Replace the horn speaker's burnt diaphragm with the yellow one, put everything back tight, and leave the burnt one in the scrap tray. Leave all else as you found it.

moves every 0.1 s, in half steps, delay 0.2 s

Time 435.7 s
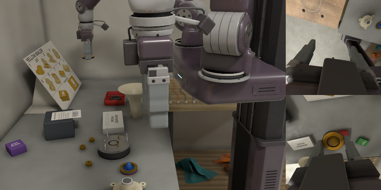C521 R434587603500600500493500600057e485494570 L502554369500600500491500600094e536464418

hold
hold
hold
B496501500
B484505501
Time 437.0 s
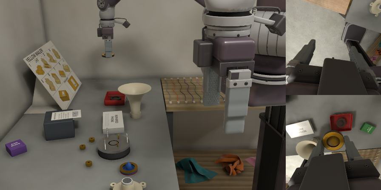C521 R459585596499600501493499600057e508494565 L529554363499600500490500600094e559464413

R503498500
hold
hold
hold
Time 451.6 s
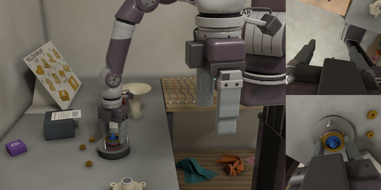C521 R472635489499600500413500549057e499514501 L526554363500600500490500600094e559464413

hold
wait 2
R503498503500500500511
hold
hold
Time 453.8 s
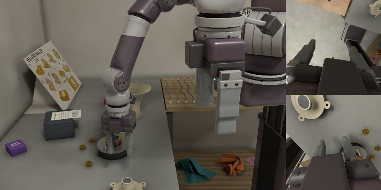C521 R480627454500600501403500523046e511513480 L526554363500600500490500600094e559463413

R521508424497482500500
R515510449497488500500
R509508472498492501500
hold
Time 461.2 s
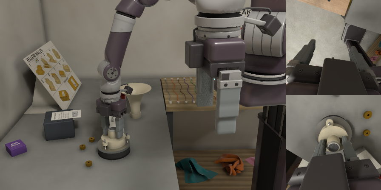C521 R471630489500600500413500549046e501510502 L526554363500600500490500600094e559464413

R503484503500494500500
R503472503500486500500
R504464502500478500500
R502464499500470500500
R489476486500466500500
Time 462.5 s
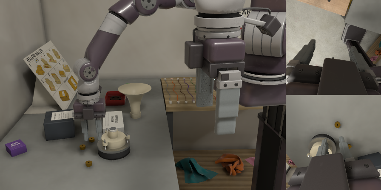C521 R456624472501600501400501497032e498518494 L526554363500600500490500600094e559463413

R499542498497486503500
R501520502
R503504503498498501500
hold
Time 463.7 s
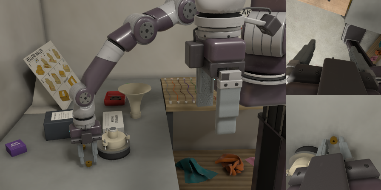C521 R452643467501600500403501475032e496538492 L526554363500600500490500600094e559463413

hold
hold
R501498502500500500482
hold
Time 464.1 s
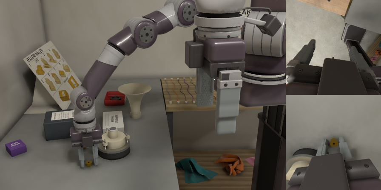C521 R452645467501600500403500475032e497540492 L526554363500600500490500600094e559463413

hold
hold
R501494502500498500500
R501484502500490500493
R503468503498476501504
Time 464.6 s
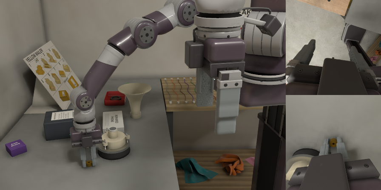C521 R452645467501600500403501475021e497540492 L526554363500600500490500600094e559463413

R505442509501456502500
R510420518501438502500
R517414537500426500500
R528424563502422499500
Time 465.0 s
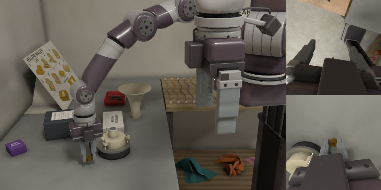C521 R452640467500600499407500462021e497532492 L526554363500600500490500600094e559463413

R534448583502420499500
R538472595502418499500
R538490595504422499500
R534498586503430500500
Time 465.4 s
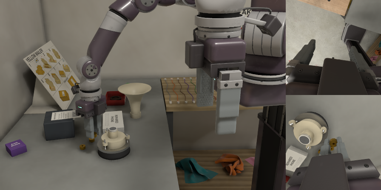C521 R456624477499600499442499419021e499512499 L526554363500600500490500600094e559463413

R526500564502448499500
R517498540502468499500
R509500521502484499500
hold
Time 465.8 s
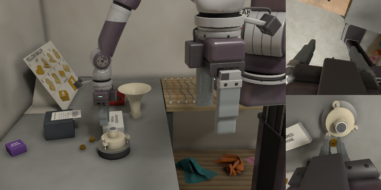C521 R464622497500600499497499400021e500505508 L526554363500600500490500600094e559464413

R501498502
hold
R501498502
R501502502
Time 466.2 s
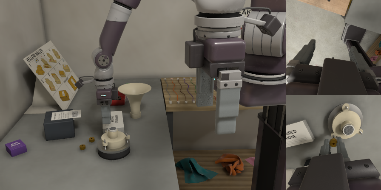C521 R465622499501600500504500400021e500504510 L526554363500600500490500600094e559464413

R501506502
R501514502
R501520502
R501524502
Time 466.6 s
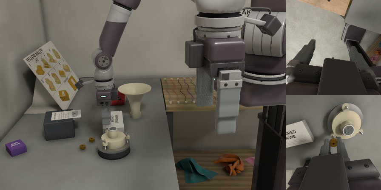C521 R465623499501600500504500400021e499505509 L526554363500600500490500600094e559464413

R501522502
R501516502500500503500
R504510502500508503500
R504504502500550500500
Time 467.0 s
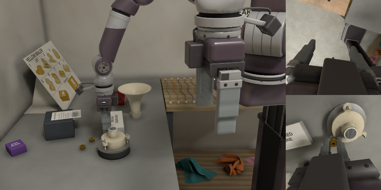C521 R464628499501600500504500400021e498509509 L526554363500600500490500600094e559464413

R503500503499594498500
R503500503499612498500
R503500503497616500500
R503500503497616500500
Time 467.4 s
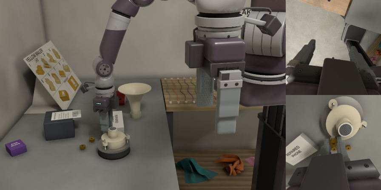C521 R465629499500600500467500406021e498510509 L526554363500600500490500600094e559463413

R503500503499616498500
R503500503499616498500
R503500503499616498500
R503500503499616498500
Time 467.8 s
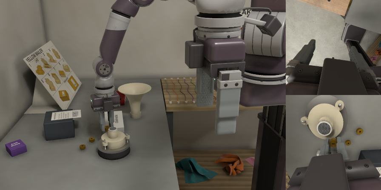C521 R465629499500600500406500466021e498510509 L526554363500600500490500600094e559464413

R504500502500616500500
R504500502500616500500
R504500502497616500500
R504500502497616500500
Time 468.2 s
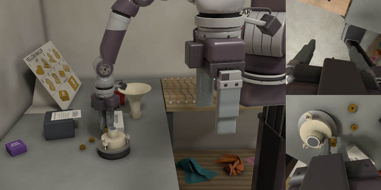C521 R465629499500600500414500552021e498510509 L526554363500600500490500600094e559463413

R504500502497616500500
R504500502499616498500
R504500502499616498500
R504500502497616500500
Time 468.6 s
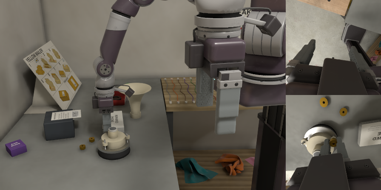C521 R465629499499600500487500599021e498510509 L526554363500600500490500600094e559463413

R504500502497616500500
R503500503497616500500
R503500503497616500500
R503500503497616500500
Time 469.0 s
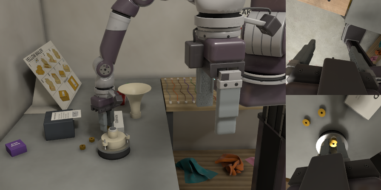C521 R465629499500600500576500565021e498510509 L526554363500600500490500600094e559463413

R503500503497616500500
R503500503499618498500
R503500503500616500500
R503500503500616500500
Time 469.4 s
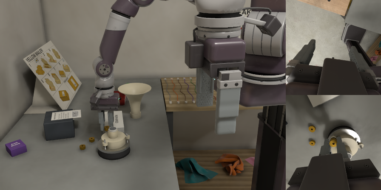C521 R465629499500600500600500493021e498510509 L526554363500600500490500600094e559463413

R503500503500608500500
R503500503500568500500
hold
hold
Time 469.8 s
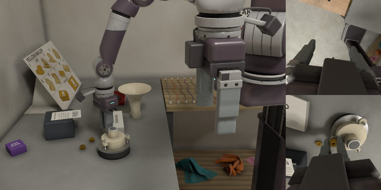C521 R465629499500600500554500416021e497510509 L526554363500600500490500600094e559463413

hold
R504500502500450500510
R504498502500400500508
R501498502501384502500
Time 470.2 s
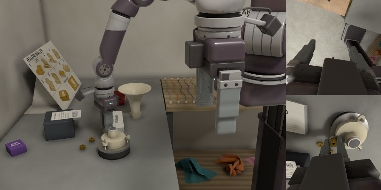C521 R465629499500600500555500416021e497510509 L526554363500600500490500600094e559463413

R500498503501384502500
R501498502500384500500
R501498502500382500500
R501498502500382500500
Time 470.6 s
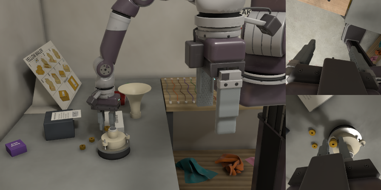C521 R465629499500600500599500488029e498510509 L526554363500600500490500600094e559464413

R501498502501384502500
R501498502501384502500
R501498502500384500500
R501498502502384499500
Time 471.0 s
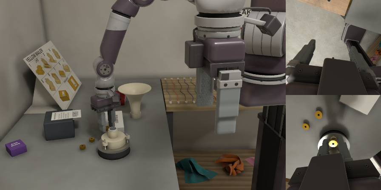C521 R465629499499600500571500571029e498510509 L526554363500600500490500600094e559464413

R501498502503384500500
R501498502501384502500
R503498503500382500500
R503498503500382500500
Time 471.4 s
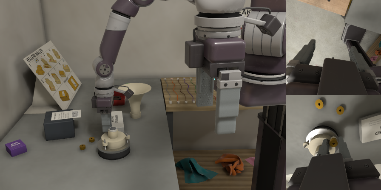C521 R465629499500600500490500599029e498510509 L526554363500600500490500600094e559464413

R501500502501384502500
R501500502501384502500
R501498502501384502500
R501498502501384502500
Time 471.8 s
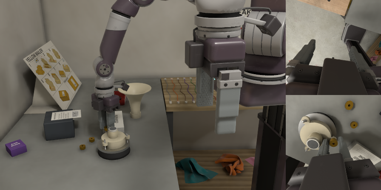C521 R465629499500600500416500554029e498510509 L526554363500600500490500600094e559464413

R503498503503382500500
R503498503503384500500
R501498502500384500500
R501498502500384500500
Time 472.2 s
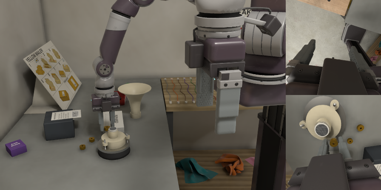C521 R465629499500600500405500468029e498510509 L526554363500600500490500600094e559464413

R501498502501384502500
R501498502501382502500
R504498502500400500486
R503498503500484500500
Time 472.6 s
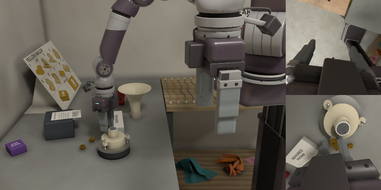C521 R465629499500600500456500410029e498510509 L526554363500600500490500600094e559464413

R501500502498570501500
R501500502497610500500
R503500503499618498493
R503498503499618498504
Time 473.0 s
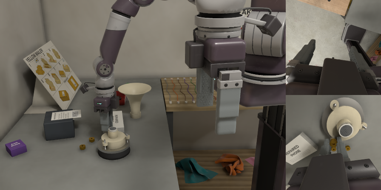C521 R465629499500600500460500408021e498510509 L526554363500600500490500600094e559463413

R503498503500618500500
R503500503500616500500
R503500503497616500500
R503498503497616500500
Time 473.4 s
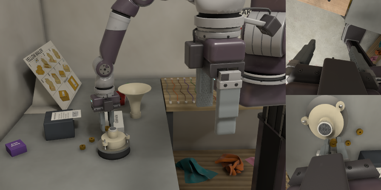C521 R465629499500600500407500465021e498510509 L526554363500600500490500600094e559464413

R503498503499616498500
R504498505499616498500
R504498505499616498500
R505498503499618498500
